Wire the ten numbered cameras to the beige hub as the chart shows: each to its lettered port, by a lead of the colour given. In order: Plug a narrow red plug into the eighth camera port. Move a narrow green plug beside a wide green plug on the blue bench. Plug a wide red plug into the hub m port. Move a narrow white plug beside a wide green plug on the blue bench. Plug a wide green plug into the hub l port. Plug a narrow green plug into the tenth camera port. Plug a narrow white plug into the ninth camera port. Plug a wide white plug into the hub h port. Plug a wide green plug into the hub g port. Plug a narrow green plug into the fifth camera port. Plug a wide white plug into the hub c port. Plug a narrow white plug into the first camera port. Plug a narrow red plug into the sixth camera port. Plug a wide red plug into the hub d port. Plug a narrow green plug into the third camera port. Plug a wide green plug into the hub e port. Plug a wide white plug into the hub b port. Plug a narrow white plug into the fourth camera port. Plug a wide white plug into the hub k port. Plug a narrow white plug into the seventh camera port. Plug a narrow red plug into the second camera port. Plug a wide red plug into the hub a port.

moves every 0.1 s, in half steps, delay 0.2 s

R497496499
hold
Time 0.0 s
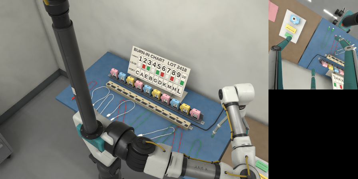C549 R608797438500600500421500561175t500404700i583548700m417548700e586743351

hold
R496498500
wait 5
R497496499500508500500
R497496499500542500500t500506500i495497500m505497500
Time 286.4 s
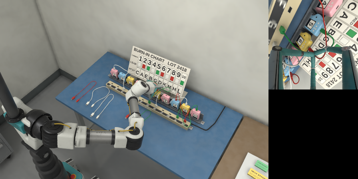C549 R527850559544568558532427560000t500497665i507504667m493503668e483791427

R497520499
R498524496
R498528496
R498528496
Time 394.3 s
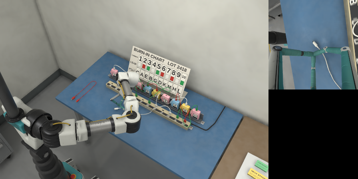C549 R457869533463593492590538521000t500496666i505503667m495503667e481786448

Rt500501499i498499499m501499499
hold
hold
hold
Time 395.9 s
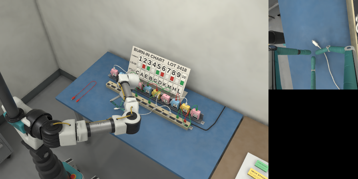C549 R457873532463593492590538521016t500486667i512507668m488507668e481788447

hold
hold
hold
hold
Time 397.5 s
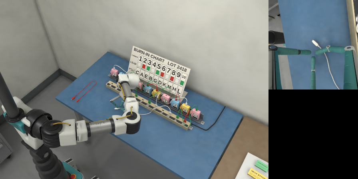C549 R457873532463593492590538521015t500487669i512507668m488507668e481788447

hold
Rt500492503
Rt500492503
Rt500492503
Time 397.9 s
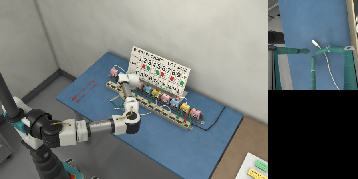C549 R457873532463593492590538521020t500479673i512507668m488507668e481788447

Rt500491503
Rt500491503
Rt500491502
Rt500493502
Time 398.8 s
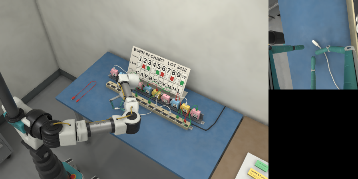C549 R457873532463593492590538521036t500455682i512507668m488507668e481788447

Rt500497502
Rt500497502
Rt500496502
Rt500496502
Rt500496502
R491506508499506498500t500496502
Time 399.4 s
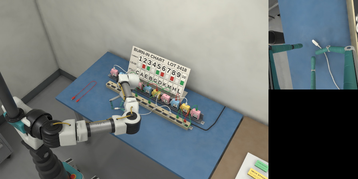C549 R457873532463593492590538521040t500449686i512507668m488507668e481788447

R481524521500516496500t500496502e496508515
R476538530500522496500t500496501e494512516
R479542527500522496500t500495501
R486536517500516496500t500495501
R491528508501508497500
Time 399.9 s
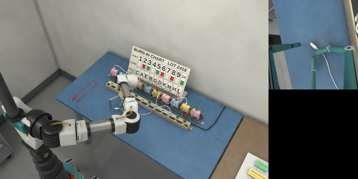C549 R454879536464593496593536510044t500443688i512507668m488507668e480789450

R495516504t500497501
Rt500497501
Rt500497501
Rt500497501
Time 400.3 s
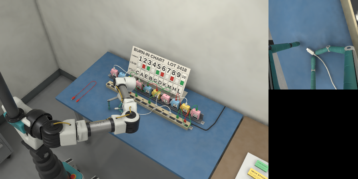C549 R454883538465594497593535507047t500438689i512507667m488506667e479791451

Rt500497501
Rt500496501
Rt500531488i496498501m504499501
R499500498
Rt500525487m504498501
R499500498t500509487i496498500m504498500
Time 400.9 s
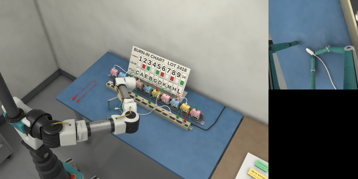C549 R454883538465594497594535507027t500461681i509505667m490505667e479791450

R499500498t500505490i496498500m504498500
R499500498t500504494i500501500m505498500
R499500498t500504499m500501500
Rt500505500m500502500
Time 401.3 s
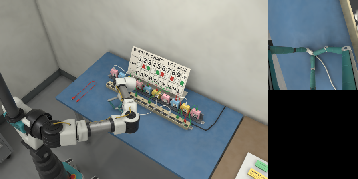C549 R454883538465594497594535507017t500471668i507503667m492503667e479791450

R500500500t500505500
Rt500505500
Rt500505500i500501501
Rt500505500
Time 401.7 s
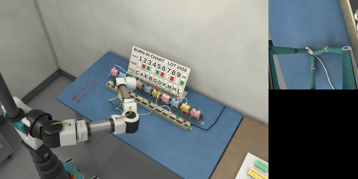C549 R454883538465594497593535507013t500477668i508503667m493503667e479791451

R497498499t500505500
R497492499t500505500
R497484499t500505500
R499472498t500505500
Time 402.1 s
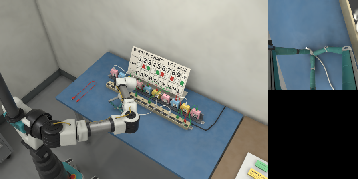C549 R454883538465594497593535507009t500483668i508504667m493503667e479791451

R502460499t500505500
R504450500t500505500
R509446500t500505500
R513448499t500505500
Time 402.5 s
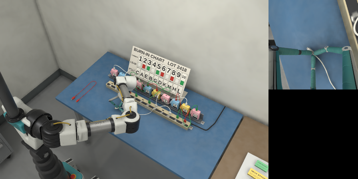C549 R455877538465594497593535507005t500491668i508504668m493504668e480789450

R511458500t500505500
R506474499t500502498i496498498m504498498
Rt500503496i492496495m507496495
Rt500505495i490494494m510494494
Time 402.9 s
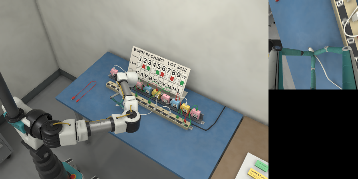C549 R457870538465594497593535507002t500496668i508505668m492504668e481786449

Rt500506496i490494494m510495494
hold
R505482502501496493500
R520454506507488482500
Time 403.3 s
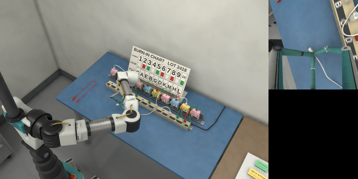C549 R458869538465594497593535507000t500497664i507503667m493503667e481786449

R539432509511480471500e507456490
R557426506512478467500
R569434503512476467500
R578444499512476467500
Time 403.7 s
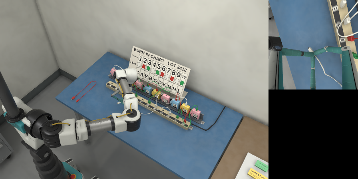C549 R465860539479598500596521518000t500497664i507503667m493503667e482780448

R582452497513476464500
R583456496513478464500
R583460496513478466500
R588462496513478466500
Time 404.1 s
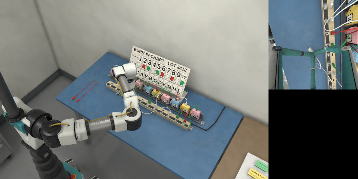C549 R479853539497600505595501531000t500497664i507503667m493503667e483775443

R590468496513476466500e506488460
R591470497513476464500
R591474497513478464500
R591478499513478464500
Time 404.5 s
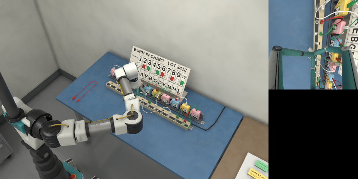C549 R497846540516598514588479544000t500497664i507503667m493503667e484773436

R593484498513478466500
R594486500513476466500
R594488505513476464500
R595494507513476464500
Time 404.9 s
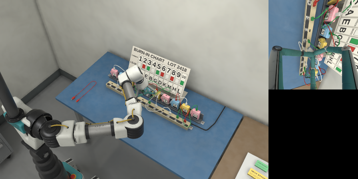C549 R515843540534591525574458553000t500497664i507503667m493503667e485774429

R593506514512480467500e500516480
R591520519512482473500
R577530525509486481500
R552540523
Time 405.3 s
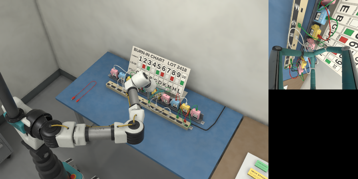C549 R536843544548579538554439558000t500497664i507503667m493503667e485777426

R528532518502498495500
R508518509
hold
hold
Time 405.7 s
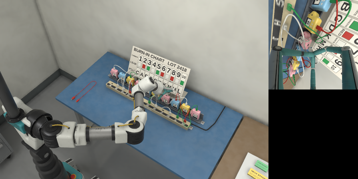C549 R543849547550576541549436559000t500497664i507503667m493503667e485780429

hold
hold
R496502502507500501500
R495506504515502504500
R496508502
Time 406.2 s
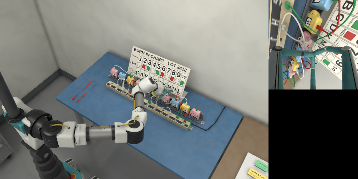C549 R543849547550576541549436558000t500497664i507503667m493503667e484781429

R498506501
R497502499503500501500
hold
hold
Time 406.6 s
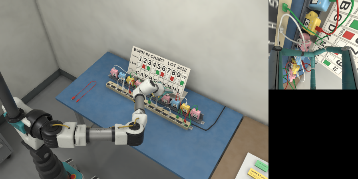C549 R543851548549574546551433554000t500498664i507503667m493503667e484782427

hold
hold
R497500499
R497502499
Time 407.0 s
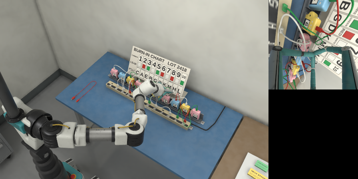C549 R543851548549574546551433554000t500498664i507503667m493503667e484782427

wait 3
R497498499
R497494499
R497494497
R496494495501500502500
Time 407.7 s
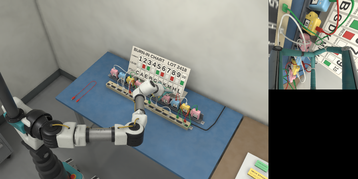C549 R543851548549574546551433554000t500498664i507503667m493503667e484782427

hold
R497498497
R496502502
R496506502
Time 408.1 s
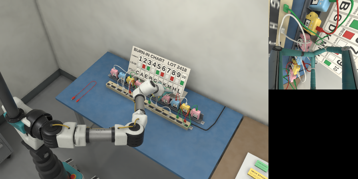C549 R543850547548575546552433553000t500498664i507503668m493503667e484782426

R496506500
R497506499
hold
hold
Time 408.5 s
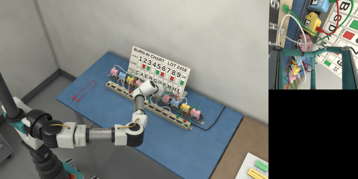C549 R543851548548574546552433553000t500498664i507503667m493503667e484783426

R497510499
R497516497
R497522497
R498526496
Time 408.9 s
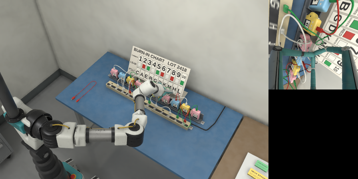C549 R542851548548574546552433553000t500499664i507504667m493504667e484783426

R498528496
R498528496
R498528496
hold
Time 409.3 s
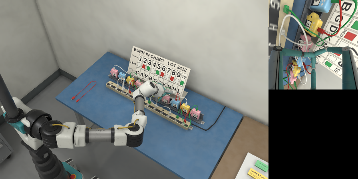C549 R542853548548574546552433553000t500499663i507505667m493505667e484784426

hold
hold
R499508498t500500501i491493496m509493496e501496502
R499498498t500495502i497497498m503497498
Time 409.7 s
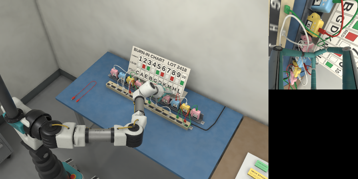C549 R542853548548574547552433553000t500500663i507506666m493506666e484784426

R497496499t500488504i503500500m497501500
R497496499t500487504i505502501m495503501
R497494497i506503501m494503501
R494490496t500495502m495503502
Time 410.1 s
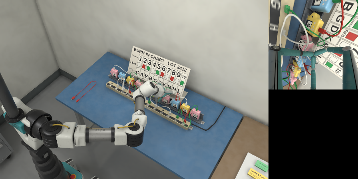C549 R543853547548575546552434554012t500487667i511506667m490506667e484783426

R488482492t500497501i501501500m496502501
R481472487t500498501
R469454474
R456442465498500501500t500501500m501499500
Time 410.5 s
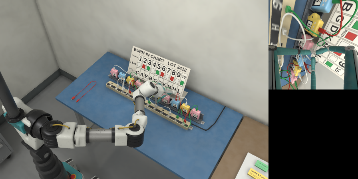C549 R541851546548575546552433553019t500484668i513508667m486508668e485782425

R432448454493500505500t500504498i497498499m505497498
R408464451488498512500t500502499i500499500m502499499e499470459
R389480461483498516500m501500500
R379486479481498517500i501501501
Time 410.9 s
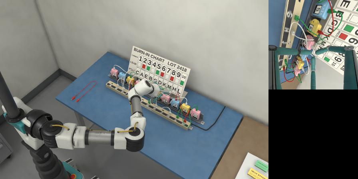C549 R528843538545578543554438556014t500486667i512506667m488507667e485778416

R375494494479498518500
R375498505479496518500
R376500511479496518500
R373502514479498518500e502486558
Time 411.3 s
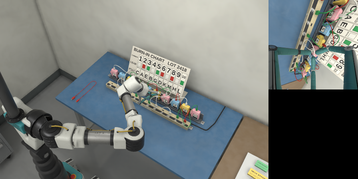C549 R509842536537586536559449563015t500486667i512507668m488507667e485775418

R375502518479498518500e500484564
R377504519481498517500e496486571
R379504523481498517500
R377508523481498517500
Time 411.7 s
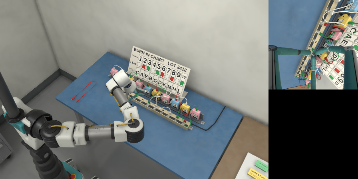C549 R483844538526594524563465570015t500486667i512507668m488507667e485773430

R377508528479498518500
R377510528479496518500e483496586
R378510530482496519500e479496586
R379512529482498519500e474498586
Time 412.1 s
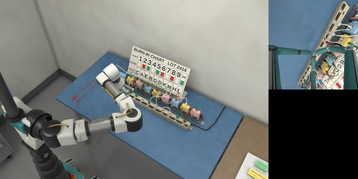C549 R464846542517598514564478573015t500486667i512507668m488507667e482772445

R379512529481498517500e471504587
R378516532481498517500e465508590
R379518533481498517500
R382518534481498517500
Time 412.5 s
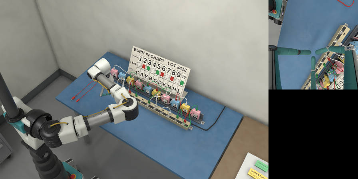C549 R441849547506600503565494576015t500486667i512507668m488507667e477772462

R384522534481498517500
R382524534482496519500
R384528535484496518500
R384530535483498516500e436526578
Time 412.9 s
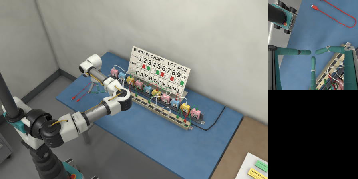C549 R420853552495599491563510577015t500486667i512507668m488507667e468775478

R387536536483498516500e428530580
R387542536483498516500e424536575
R393554534483498516500e420546568
R404562531487498515500
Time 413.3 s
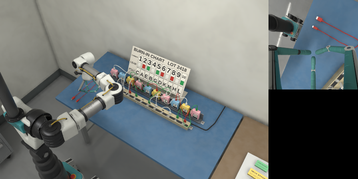C549 R399860558486597480560525576015t500486667i512507668m488507667e455781493

R429564522491498510500
R455558513
R480538504
hold
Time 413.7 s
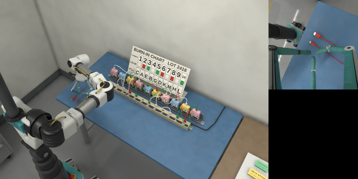C549 R385871562479594473557535574015t500486667i512507668m488507667e443789501

hold
hold
hold
Rt500502502
